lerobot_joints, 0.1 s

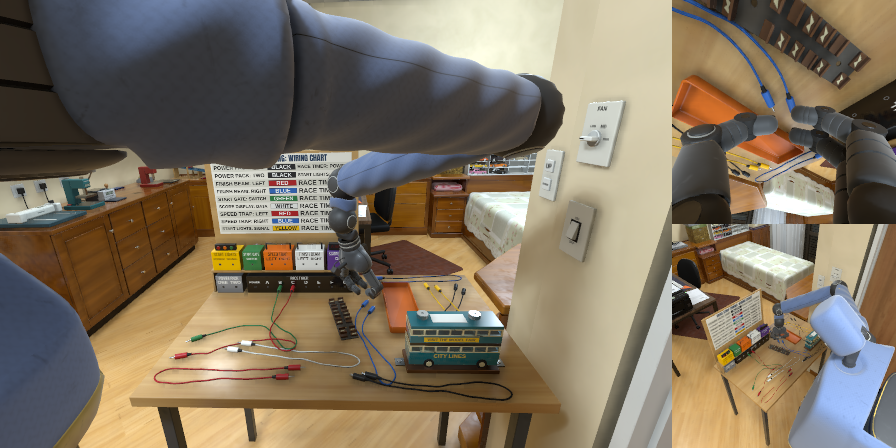R joints 85 62 -107 103 -71 -26 95, 715 -542 57, 17 -26 -95, 82 58 -1, 14, tips 0 -19 159, 15 17 160, -15 17 161. Torso joints 792. Base. Camera -121 -425 556, 95 -4 -31, -5 -100 -2
{"j1.pos": 84.9, "j2.pos": 62.4, "j3.pos": -107.4, "j4.pos": 103.3, "j5.pos": -71.3, "j6.pos": -25.8, "j7.pos": 95.2, "grip.pos": 9, "thumb_x.pos": 0.0, "thumb_y.pos": -18.9, "thumb_z.pos": 158.8, "index_x.pos": 15.2, "index_y.pos": 17.3, "index_z.pos": 160.3, "middle_x.pos": -15.2, "middle_y.pos": 17.2, "middle_z.pos": 160.6, "t1.pos": 792.4, "forward.pos": 0.0, "left.pos": 0.0, "turn_left.pos": 0.0}

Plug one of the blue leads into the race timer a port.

{"j1.pos": 84.1, "j2.pos": 62.6, "j3.pos": -106.5, "j4.pos": 98.4, "j5.pos": -68.1, "j6.pos": -18.3, "j7.pos": 84.0, "grip.pos": 9, "thumb_x.pos": 0.0, "thumb_y.pos": -18.9, "thumb_z.pos": 159.6, "index_x.pos": 15.2, "index_y.pos": 17.0, "index_z.pos": 160.2, "middle_x.pos": -15.2, "middle_y.pos": 17.3, "middle_z.pos": 160.5, "t1.pos": 792.4, "forward.pos": 0.0, "left.pos": 0.0, "turn_left.pos": 0.0}
